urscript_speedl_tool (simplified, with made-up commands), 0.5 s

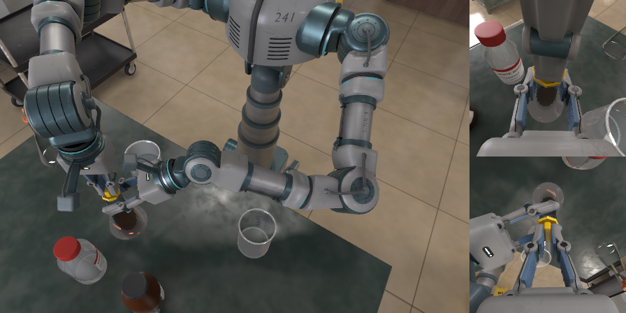R -229 535 300, 0 100 1, -100 0 -5, 9. L -234 589 299, -88 45 -16, -19 -2 98, 31. Base. Camera 1553, 3 81 58, 100 -4 0

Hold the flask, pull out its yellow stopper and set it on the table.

right: speedl(in_tool([-0.001, 0.000, -0.032, -0.01, 0.00, 0.34]), a=5)
right: rq_move(253)
left: speedl(in_tool([-0.003, 0.000, 0.002, 0.00, 0.00, 0.00]), a=5)
left: rq_move(254)
set_base([0.000, 0.000, 0.000])
